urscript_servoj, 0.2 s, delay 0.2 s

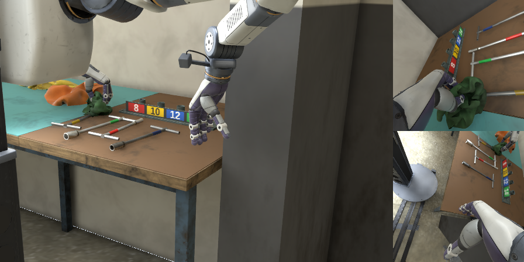R joints -15 102 -16 138 77 -47 -18, 286 -327 102, -13 -37 -92, 35 85 -39, 96, tips 15 -12 123, 21 106 124, 4 106 125, -13 107 122, -28 104 102. L joints 42 50 -50 83 85 -57 -42, 578 268 37, 0 0 -100, -53 85 0, 4, tips 18 -41 123, 20 -60 126, 4 -60 125, -12 -55 122, -28 -55 109. Torso joints 724. Camera -650 -815 439, 83 47 -29, 50 -87 3
servoj([-0.2554, 1.7839, -0.2841, 2.4167, 1.3513, -0.8163, -0.3087]) # right
rq_move(0) # right
set_thumb([0.015, -0.012, 0.123]) # right
set_index([0.021, 0.106, 0.124]) # right
set_middle([0.004, 0.106, 0.125]) # right
set_ring([-0.013, 0.107, 0.122]) # right
set_little([-0.028, 0.104, 0.102]) # right
servoj([0.7353, 0.8668, -0.8719, 1.4447, 1.4905, -0.9960, -0.7410]) # left
rq_move(245) # left
set_thumb([0.018, -0.041, 0.123]) # left
set_index([0.020, -0.060, 0.126]) # left
set_middle([0.004, -0.060, 0.125]) # left
set_ring([-0.012, -0.055, 0.122]) # left
set_little([-0.028, -0.055, 0.109]) # left
set_torso([0.724])

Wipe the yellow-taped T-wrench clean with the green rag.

servoj([-0.2581, 1.7808, -0.2790, 2.4157, 1.3522, -0.8205, -0.3096]) # right
servoj([0.7276, 0.8592, -0.8743, 1.4321, 1.4848, -0.9854, -0.7512]) # left
rq_move(255) # left
set_thumb([0.017, -0.058, 0.115]) # left
set_index([0.020, -0.044, 0.120]) # left
set_middle([0.004, -0.055, 0.123]) # left
set_ring([-0.012, -0.053, 0.122]) # left
